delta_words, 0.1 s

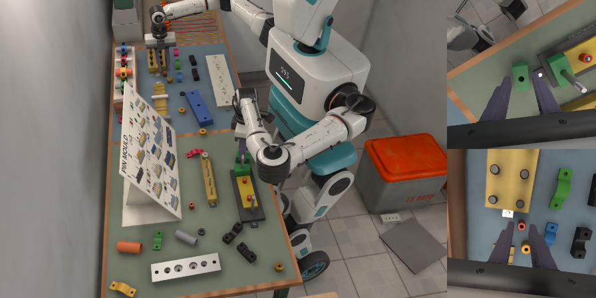R -268 1063 1505, 0 100 0, 99 0 17, 28. L 72 1063 984, 0 100 0, -19 0 -98, 40. Base. Camera 1110, 0 73 69, 100 0 0

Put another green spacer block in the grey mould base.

R right 0 L down 16 B500500500
